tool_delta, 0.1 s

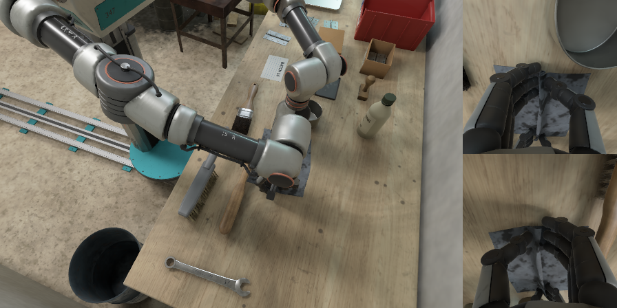R 112 691 312, -1 100 0, -96 -1 29, 14, tips 0 -19 144, 23 12 146, 0 12 146, -23 11 146. L 161 691 478, -1 100 0, 96 1 -29, 6, tips 0 16 145, 23 -7 147, 0 -8 147, -23 -8 147. Base. Camera 709, -1 86 51, 100 1 0

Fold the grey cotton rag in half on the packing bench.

R501500503499500500494t500502500i500496500m500496500r500496500 L500500502501500500494t500496500i500505500m500505500r500506500 B500500500
